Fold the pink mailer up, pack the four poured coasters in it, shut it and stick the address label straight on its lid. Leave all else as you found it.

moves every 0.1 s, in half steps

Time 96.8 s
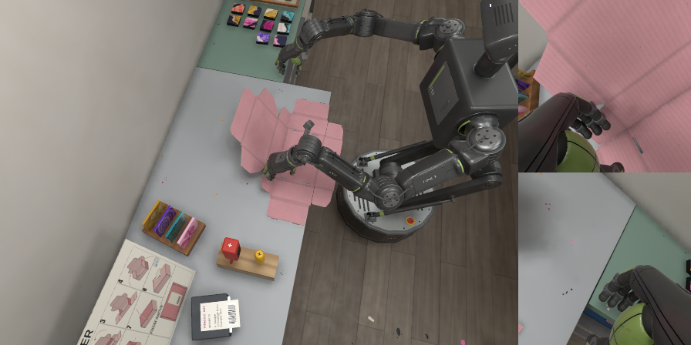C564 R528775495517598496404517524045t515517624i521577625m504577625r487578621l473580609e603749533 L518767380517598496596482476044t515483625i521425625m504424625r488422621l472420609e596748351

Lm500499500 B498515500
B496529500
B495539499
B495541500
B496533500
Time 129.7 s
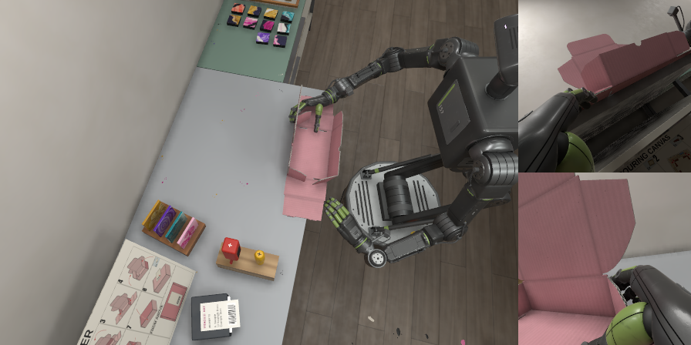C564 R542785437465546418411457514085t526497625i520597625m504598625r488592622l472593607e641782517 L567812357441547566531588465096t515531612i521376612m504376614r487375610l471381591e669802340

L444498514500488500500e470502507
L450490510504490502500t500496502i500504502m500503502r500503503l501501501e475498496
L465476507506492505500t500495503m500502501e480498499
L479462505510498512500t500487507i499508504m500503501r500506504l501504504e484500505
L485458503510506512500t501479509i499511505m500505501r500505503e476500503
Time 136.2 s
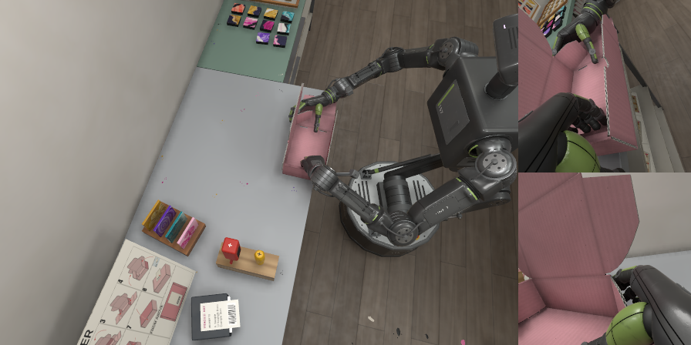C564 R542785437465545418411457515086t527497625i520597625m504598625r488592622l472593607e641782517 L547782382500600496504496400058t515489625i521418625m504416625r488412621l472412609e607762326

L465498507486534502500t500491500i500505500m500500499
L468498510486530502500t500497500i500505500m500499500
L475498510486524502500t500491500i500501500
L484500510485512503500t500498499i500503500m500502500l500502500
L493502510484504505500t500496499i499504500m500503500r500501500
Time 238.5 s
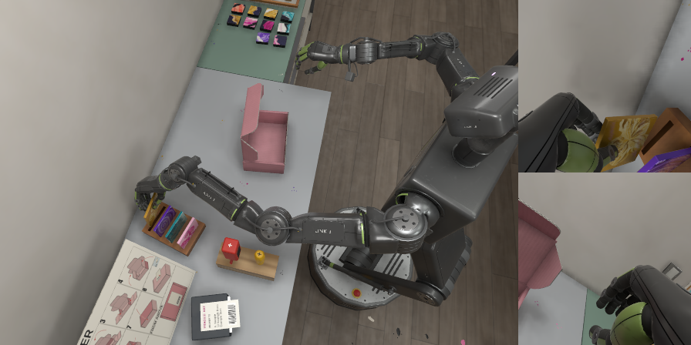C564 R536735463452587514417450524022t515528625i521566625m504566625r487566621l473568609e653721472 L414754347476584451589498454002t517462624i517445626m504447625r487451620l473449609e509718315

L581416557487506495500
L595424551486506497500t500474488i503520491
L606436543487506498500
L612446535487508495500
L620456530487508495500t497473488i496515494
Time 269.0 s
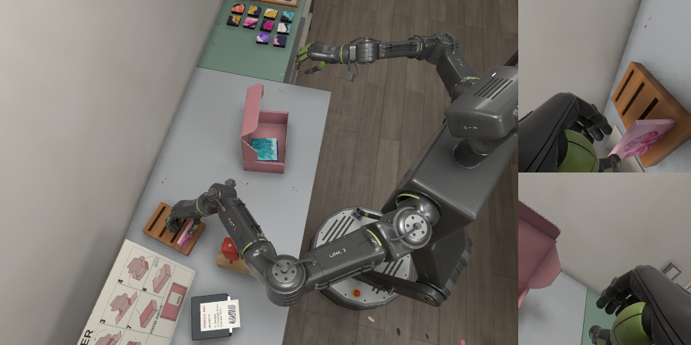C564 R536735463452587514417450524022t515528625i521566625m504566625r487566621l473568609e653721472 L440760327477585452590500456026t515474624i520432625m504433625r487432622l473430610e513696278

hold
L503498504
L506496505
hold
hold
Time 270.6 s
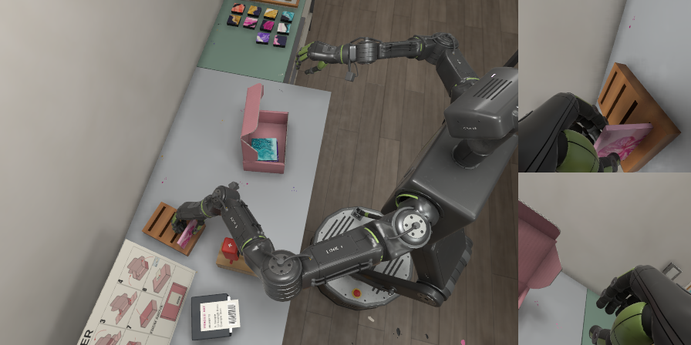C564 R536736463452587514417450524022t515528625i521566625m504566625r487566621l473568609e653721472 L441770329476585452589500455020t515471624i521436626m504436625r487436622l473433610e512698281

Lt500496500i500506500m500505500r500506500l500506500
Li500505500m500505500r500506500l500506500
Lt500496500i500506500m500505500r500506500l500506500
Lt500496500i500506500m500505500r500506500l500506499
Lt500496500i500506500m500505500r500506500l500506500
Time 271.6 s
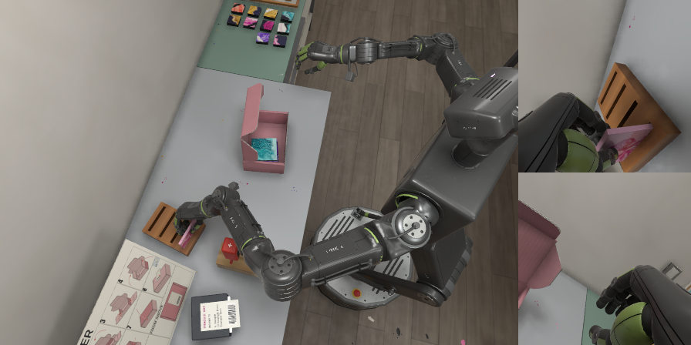C564 R536736463452587514417450524022t515528625i521566625m504566625r487566621l473568609e653721472 L441770329476585452589500455004t515465624i521446625m504446625r487447622l473449609e512698281

Li498515493m501507497r501505498l500501500
hold
Li500516493
hold
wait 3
L501494498
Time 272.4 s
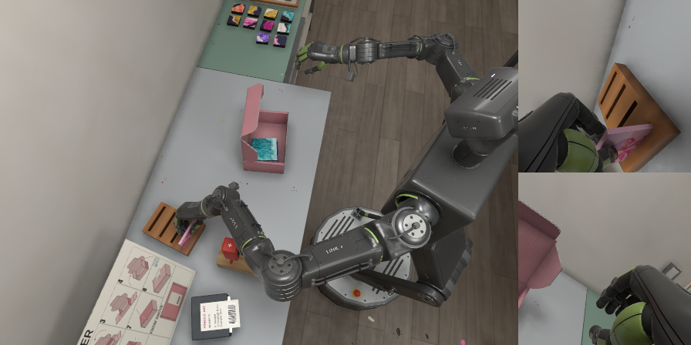C564 R536736463452587514417450524022t515528625i521566625m504566625r487566621l473568609e653721472 L441770329476585452589500455003t515464624i517447625m505447625r488447622l473450609e512698281

hold
L503496499
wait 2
L503482499
L502468501
L502450501
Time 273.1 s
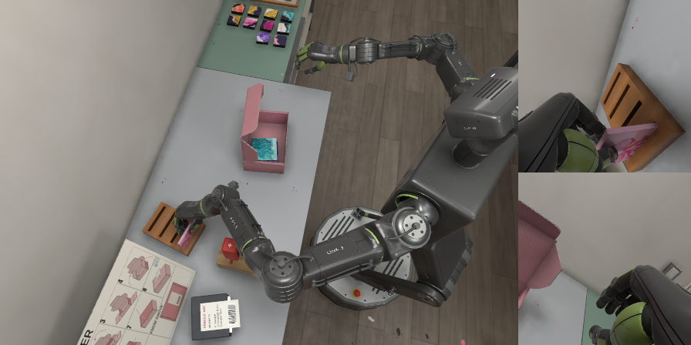C564 R536736463452587514417450524022t515528625i521566625m504566625r487566621l473568609e653721472 L441767329476585452589500455003t515464624i517447625m505447625r488448622l473450609e513697280

L504434505500500500500
L519416528496508498500e502470501
L538406553493518496500t501474488i503519492m500506497r500502499e499458515
L552402565489522495500
L563410561488522494500
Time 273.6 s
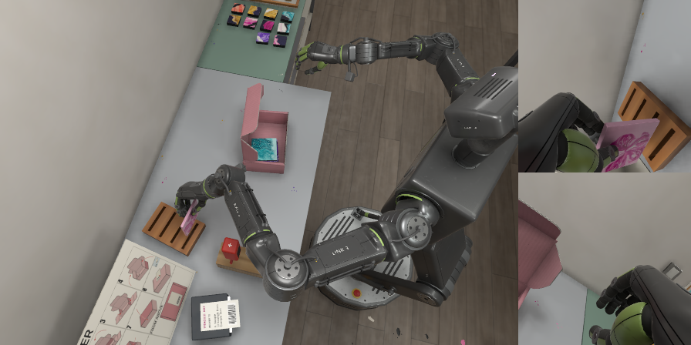C564 R536736463452587514417450524022t515528625i521566625m504566625r487566621l473568609e653721472 L448745338473583451584495445002t518463624i520445626m505447625r488450622l473450609e513689280

L572414561489524495500t498475489i500517493
L583426558488524494500
L594438557488524494500i498515493e500462527
L602448555488526494500i496514494e501460530
L610460554488526494500e502462532
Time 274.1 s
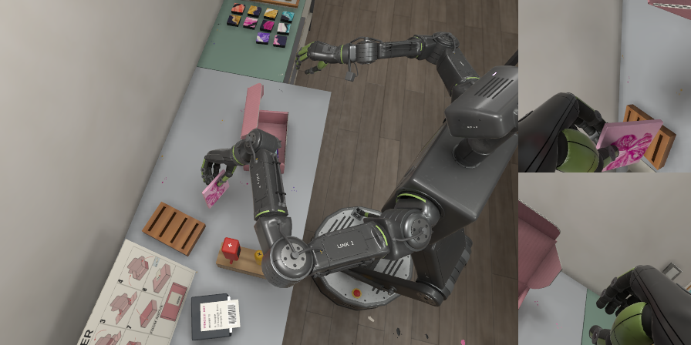C564 R536735463452587514417450524022t515528625i521566625m504566625r487566621l473568609e653721472 L470726354465579449568484429002t517463624i521445626m504447625r487449622l473450609e514679285

L614474554487526491500i498517493r501504498e501466543
L617488553487526491500e499470551
L617496553488526494500t498475489i500519492r500503499e500470558
L614510554488526494500e500474570
L610520556487526491500i498517493r500502499e501480581
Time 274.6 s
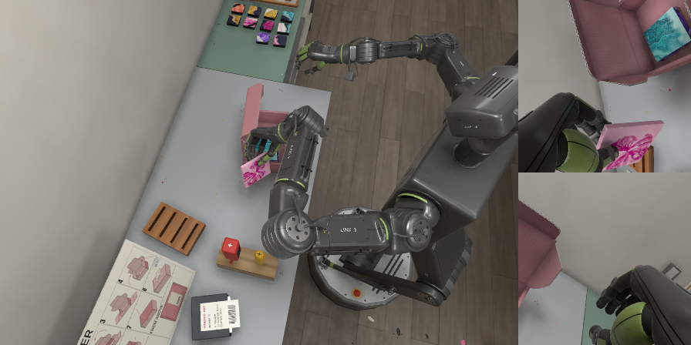C564 R536736463452587514417450524022t515528625i521566625m504566625r487566621l473568609e653721472 L501724368457575450547471417002t517464624i528447626m504447625r487448623l473450609e514671299

L602532563485528490500t498473488i493508497r501506497e501488595
L591544573484530492500e504498607
L563554584484532492500t501473488i498514494r501505498e506512606
L532560591485532490500i498518492m500506497e507528600
L493558593487528491500e505538583
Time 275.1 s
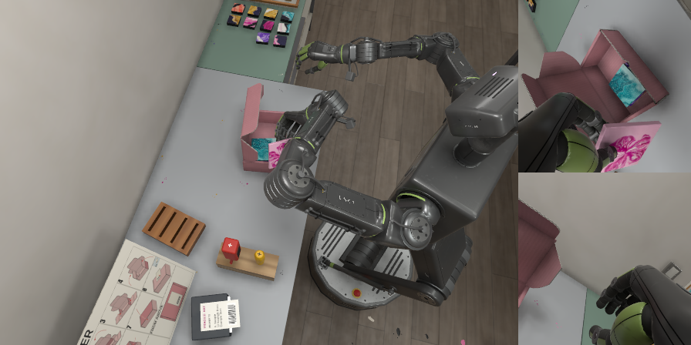C564 R537736463452587514417450524022t515528625i521566625m504566625r487566621l473568609e653721472 L520736390448571452520455413002t515463624i524445626m504447625r487449622l473450609e515671327

L460552592488526494500i496515493e505544570
L433544587489524495500i494512495e506546559
L425534576493518496500e507542548
L448518545496510498500t502474488i497516493
L478504511i498519492
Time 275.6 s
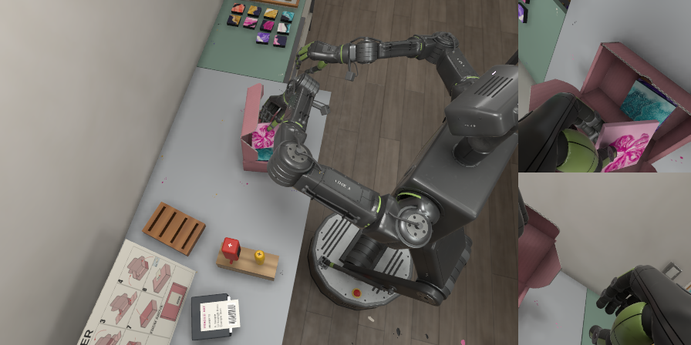C564 R536736464452587514417450524022t515528625i521566625m504566625r487566621l473568609e653721472 L506747412444569454502445416002t515462624i521444626m504447625r487450622l473450609e517682342

hold
Lt501476489i501521491
Li503523490
hold
Li499519492
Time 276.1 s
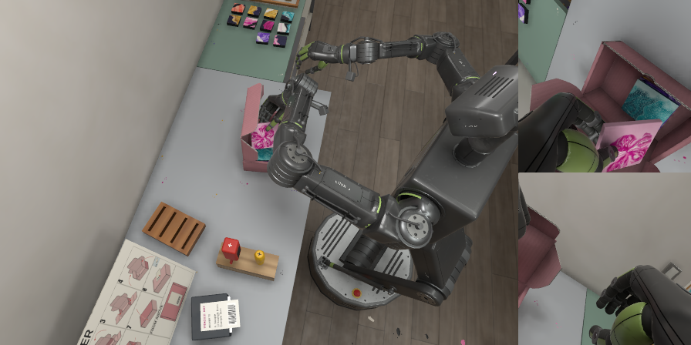C564 R537736463452587514417450524022t515528625i521566625m504566625r487566621l473568609e653721472 L506747412443569455501446416002t517463624i522445626m504447625r487450622l473450609e517682342

L496500495t499474488i497515493
hold
hold
Lt499475489i500519492m500505498
hold
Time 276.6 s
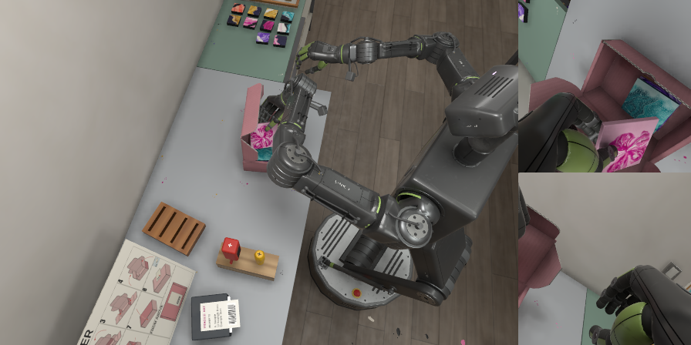C564 R537736463452587514417450524022t515528625i521566625m504566625r487566621l473568609e653721472 L505747411443569455502446416002t516462623i519444626m504447625r487450621l473450609e517682342

L501512498496504498500i501521491r501502499
L501546498486508497500
L501572498478510495500
L502574501479510496500
L502560501486508497500
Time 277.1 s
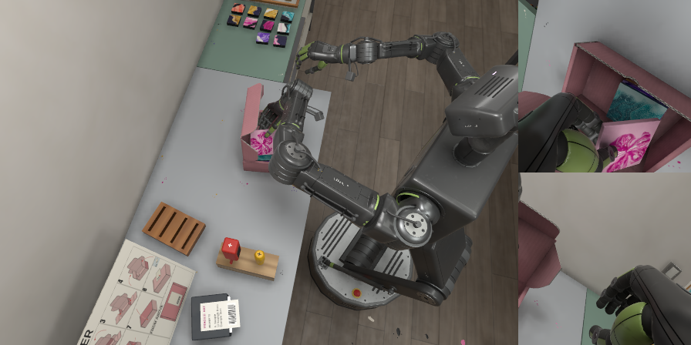C564 R537736463452587514417450524022t515528625i521566625m504566625r487566621l473568609e653721472 L505760412442564450494435424002t516463623i519445626m503447625r488450621l473450609e518690348

L503542499
L502530501t498485494i501512495m501503498r500501499e506516514
L502524505500500500500t500497499i500502499m500501499r500501500
L503524508t500502500i499498500m500498500r500498500l500498500
L503526508t500503500i499496500m499496500r500497500l500496500
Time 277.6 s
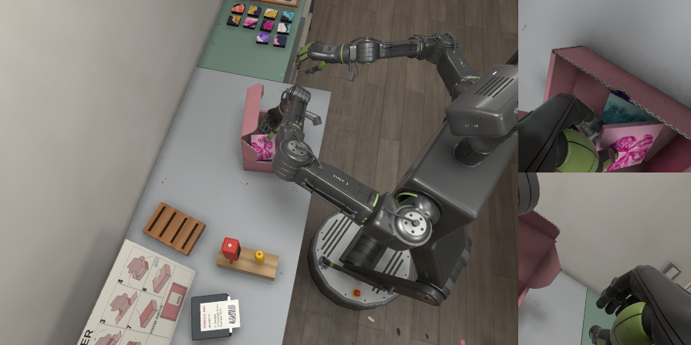C564 R537736463452587514417450524022t515528625i521566625m504566625r487566621l473568609e653721472 L506770413442563448493433426005t516465624i520445626m503446625r487448622l473449609e520695352

L501526507t500506500i499489500m500491500r500490500l500489500
L503528508t500507500i501492500m500491500r500491499l499487500
L503522513504500500500t500510500i501492499m501490500r500486498l499487500
L503516520509500500500t499504500r500492499l500490500
L502506526513500500500r500496500
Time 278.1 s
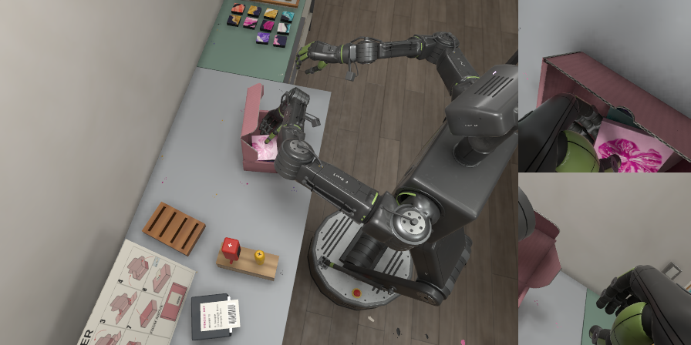C564 R537736463452587514417450524022t515528625i521566625m504566625r487566621l473568609e653721472 L506777418442564450493435424027t515475624i520434625m504433625r487432621l472433609e522701355

L505498530516502499500i501499500
L504482522519500498500
L504456502516498499500
L504436475513492500500e480452465
L509430442509486505500
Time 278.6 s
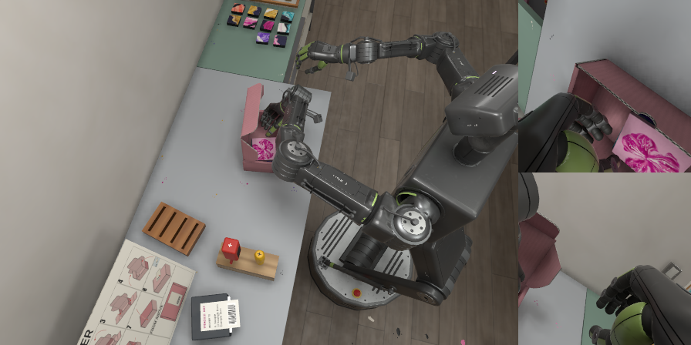C564 R537736463452587514417450524022t515528625i521566625m504566625r487566621l473568609e653721472 L507770421443571459494447416027t515474624i521433625m504432625r487432621l473430609e519696351

L515444431504484505500
L508468457501490503500
L503490486
L501500498498498499500
hold
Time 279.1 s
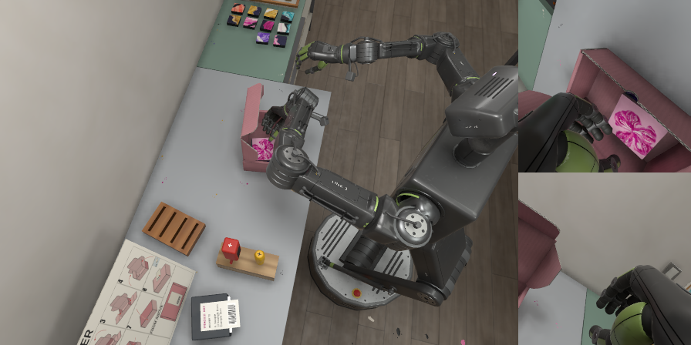C564 R537736463452587514417450524022t515528625i521566625m504566625r487566621l473568609e653721472 L509762412445571456502448414027t515474624i521433625m504432625r487432621l473430609e516689344

R503502508492498498500t500491500i500509500m500509500r500509500l500509500 L505490498507502495500t500511500i500489500m500489500r500489500l500489500
R508510533470496493500 L513466496528508485500t500520501i500480501m500483501r500484501l500482500
R511518557451494491500 L521446495546512476500i500482500m500483500
R513518567442494491500i500503500e507502499 L523440494550512472500t500511500m500489500r500489500
R513518572441494492500l500501500e488528494 L522440496549510469500
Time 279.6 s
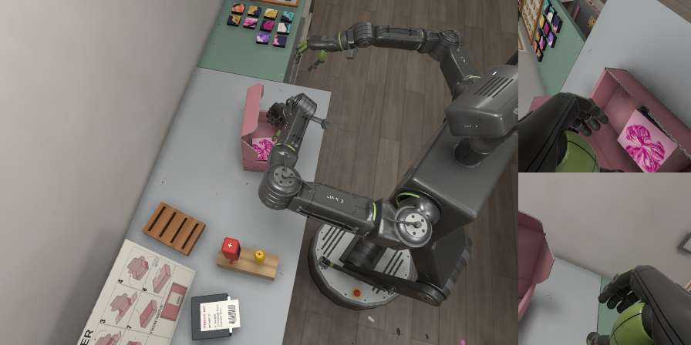C564 R539740474458589484413465535040t515519625i521574625m504574625r487575621l473577609e656719473 L513754413455587482489475404064t515493625i521413625m504414625r487416622l473412609e510688327

R513526572439494491500e469536491 L519442498551508466500l500499500
R513528572437492491500e450522492 L519444498552508464500l500499500
R511524562444492491500e439512491 L514450498548506468500l500498500
R510518550454494494500 L510456498539502473500
R511516544461496493500 L509462496536500473500
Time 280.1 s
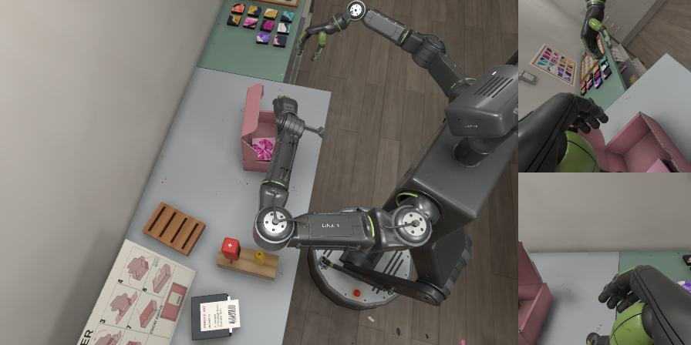C564 R542746490467571438409493540041t515519625i521575625m504575625r487575621l472577609e643724470 L519740415482595525483523404067t515494624i521412625m504412625r487412622l473410609e507695305

R508510529475498496500 L506458492541498469500
R503502508490500497500 L500450487548494464500e507532438
L487444473551484466500
L475444456549474469500
R504498497 L458450436541468476500
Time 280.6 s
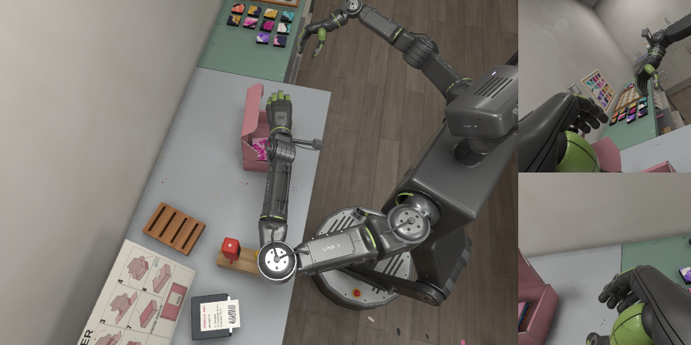C564 R543747494470564430408500540041t515519625i521575625m504575625r487575621l472577609e636723470 L517725411503577564506563423067t515494624i521412625m504412625r487412622l473411609e510707286

L444456420531464484500
L457472440518472491500
R501498498 L483488476508488497500
hold
L501500503
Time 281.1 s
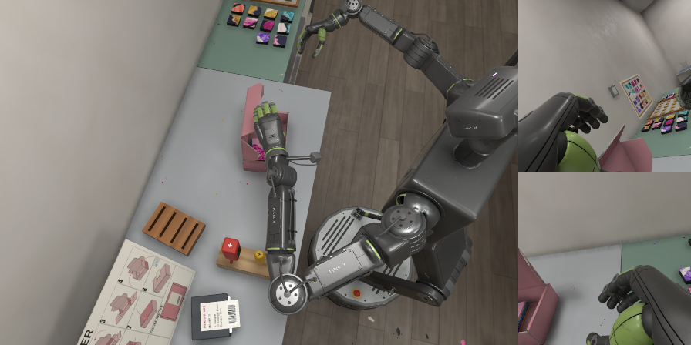C564 R543747494470564430408500540041t515519625i521575625m504575625r487575621l472577609e636723469 L509719400495566575524574437067t515494624i521412625m504412625r487412622l473411609e516715273

hold
hold
R502496496 L505498496
R501496494 L506498496
R500496496
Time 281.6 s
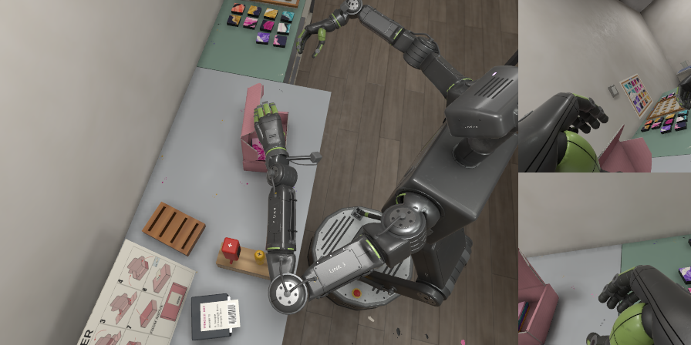C564 R542747494470564430408500540041t515519625i521575625m504575625r487575621l472577609e637724469 L509719400495566575524573436067t515494624i521412625m504412625r487412622l473411609e517716273

hold
hold
hold
B500500502
B501497513
B502493531
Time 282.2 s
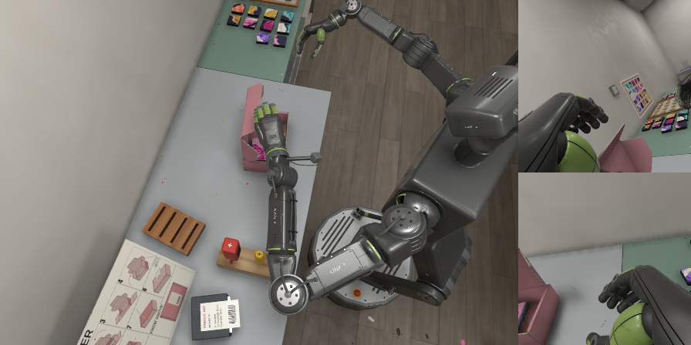C564 R542747493470564430408500539041t515519625i521575625m504575625r487575621l472577609e635724470 L509719399495566575524573437067t515494624i521412625m504412625r487412622l473411609e518716272

R501498498 B502490547
B503488556
B503488558
B503489553
B502491541
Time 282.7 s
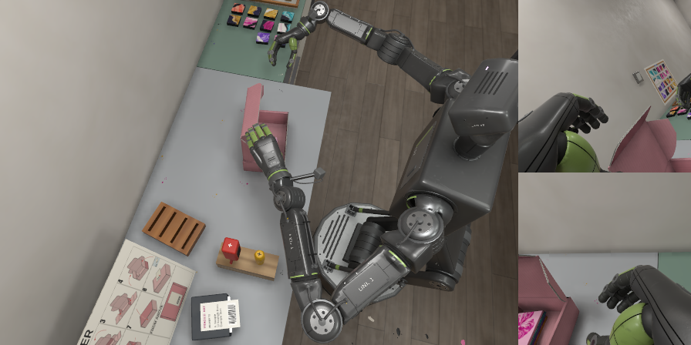C564 R515747479485564425402500520041t515519625i521575625m504575625r487575621l472577609e612723475 L503719380480566572537573443067t515494624i521412625m504412625r487412622l473411609e537716257

B501495523
hold
hold
hold
hold
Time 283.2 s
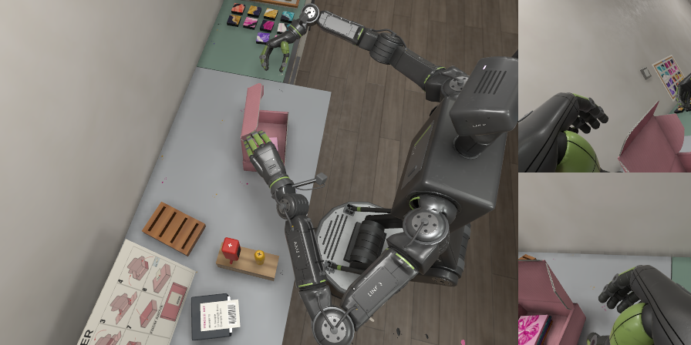C564 R511747475488565424401500516041t515519625i521575625m504575625r487575621l472577609e608723475 L502719376477566571539573444067t515494624i521412625m504412625r487412622l473411609e541716255

hold
R479498449 L468512515496490495500
R459498405500498500500 L437530526494484495500
R467500425 L434552527498496499500
R489498472 L451564522504510505500
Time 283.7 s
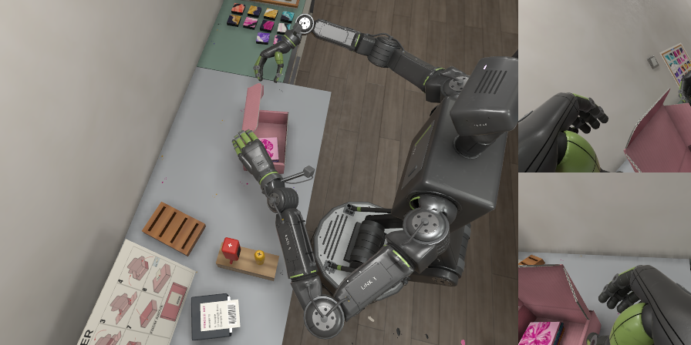C564 R505747462489564424401501515041t515519625i521575625m504575625r487575621l472577609e606726473 L492726380475569568543571445067t515494624i521412625m504412625r487412622l473411609e536719262

R503496495499500502500 L476542512504510505500
L496512503
R506496501
hold
hold
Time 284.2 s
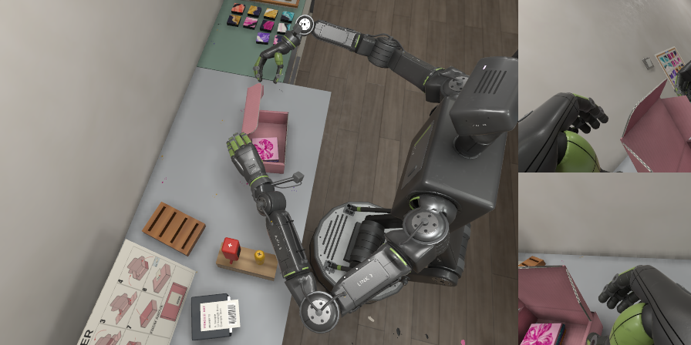C564 R505747461489564424401500515041t515519625i521575625m504575625r487575621l472577609e607726473 L488731382477567571540573444067t515494624i521412625m504412625r487412622l473411609e535720263

hold
R500500500 L502498501
R500500500 L501498503
hold
hold
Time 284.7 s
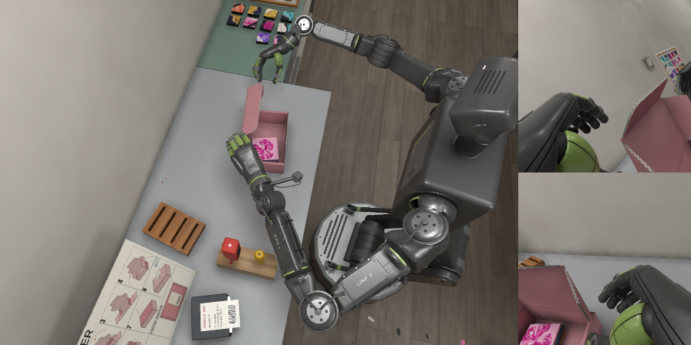C564 R504747462489564424401500515041t515519625i521575625m504575625r487575621l472577609e606726473 L488731382477567571540573444067t515494624i521412625m504412625r487412622l473411609e535721264

hold
R501498480 L506508519
R499500463 L509518540
R501500453500498500500 L509524549
R503498450 L505522547
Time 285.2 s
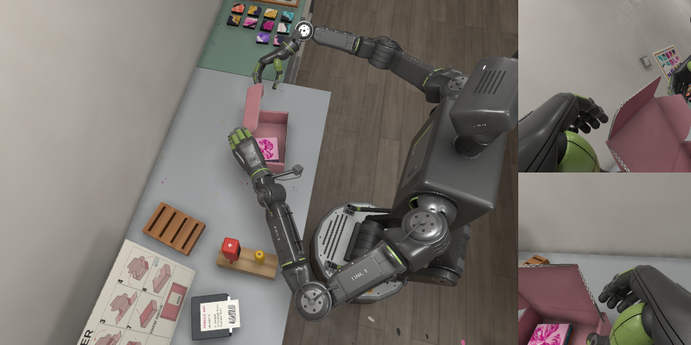C564 R504748454489564424401500514041t515519625i521575625m504575625r487575621l472577609e607728473 L489735391477567571540573444067t515494624i521412625m504412625r487412622l473411609e533727270

R507498452e511502505 L506522546501500503500
R513500457 L510520539502502505500
R524506470 L527518523505508516500
R533514483500500500500 L542518506510512525500t501500500
R539520490 L549522496510516530500
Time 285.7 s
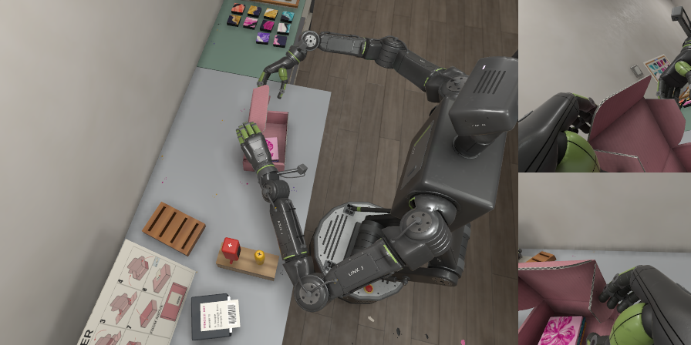C564 R509750446489564424401500514041t515519625i521576625m504575625r487575621l472577609e614730476 L493740397473562574528579445067t514494624i521412625m504412625r487412622l473411609e535738276

R538524492 L550526494509520531500
R534530495i501499500 L548530493506522532500t502499500
R531532496i501498500 L546534494504524531500
R529534497 L541538494502524530500i500502501
R524534497i500499500 L539542495500524531500
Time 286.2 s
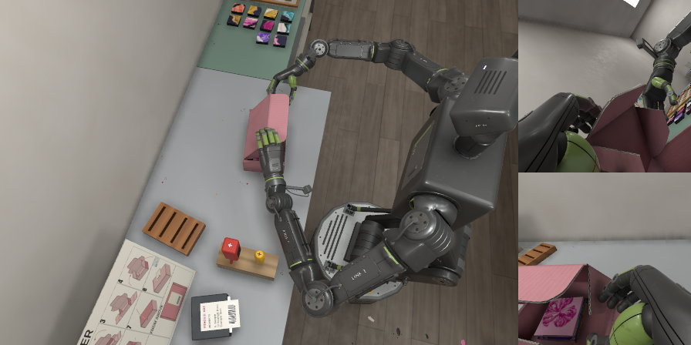C564 R518759445489564424401500514041t515519625i522575625m504575625r487575621l472577609e623734477 L506748396473548583489584448068t515494624i521410625m504412625r487412622l473411609e540742273

R522536496 L536544496498524530500i500503501
R520536497 L530544498495524527500i500504500
R513522497 L519528498495516518500i500505500
R505506498
Lt501499501i500505500
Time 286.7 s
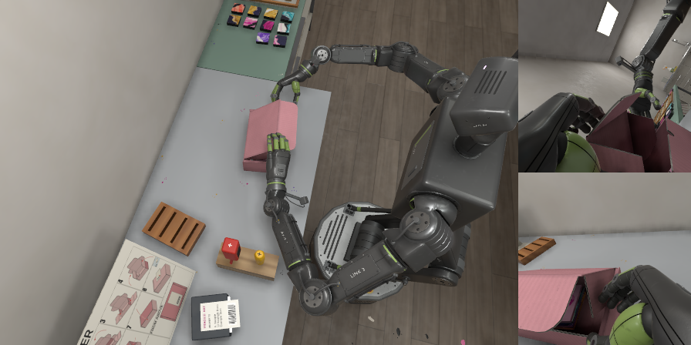C564 R521765445489564424401500514041t515519625i521575625m504575625r487575621l472577609e627737477 L512755396476546586468580449069t515495624i521411625m504412625r487412622l473411609e539741273

hold
hold
Lt501498500i500505500
Lt500497500i500504500m500501500r500505500l500504500
R501496498 Lt500493500i500505500m500502500l500504500
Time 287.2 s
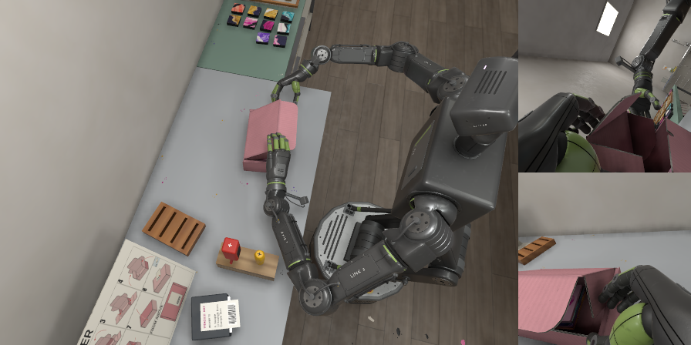C564 R521765445489564424401500514040t515519625i521574625m504575625r487575621l472577609e627737477 L512755396477546586468580449068t515494625i521411625m504413625r487414622l473415610e539741273

Lt500494500l499503500
Lt501494500m500502500r500503500l499500499
Ll499498498
hold
R503484508503500499500i500501500 Lt500499500i500504501
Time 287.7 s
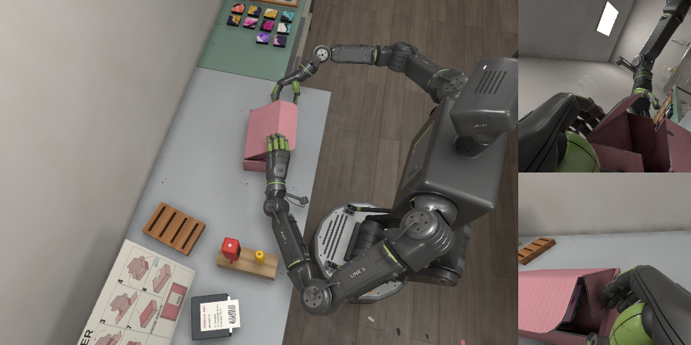C564 R521765445489564424401500514040t515519625i521574625m504575625r487575621l472577609e627737477 L512755396477546586468580449064t515492625i521411625m504415625r487418622l473417610e539741273

R502460526507500499500 Lt500501500
R502442526515498497500t500491500i500510500m500509500r500509500l500509500 L501500498i500504500m500499500
R501438507528496494500i500509500 Lt500501500i500503500
R497440476541494490500
R495440453554494487500
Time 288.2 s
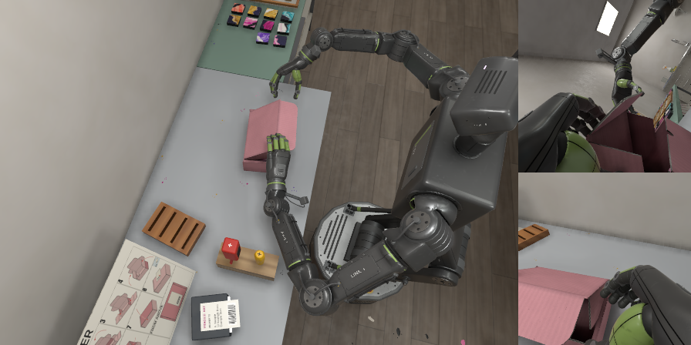C564 R521753448494579438401502512057t515511625i521583625m504583626r487584621l472586609e623726480 L512755396477546586468580448066t515494625i521411625m504414625r487418622l473416609e539741273

R493442438561494486500e440434499 Lt501501500
R491444435563494487500e421430487
R492448433561494486500e413438473 L500500500
R493458427556494488500
R492478419542496492500
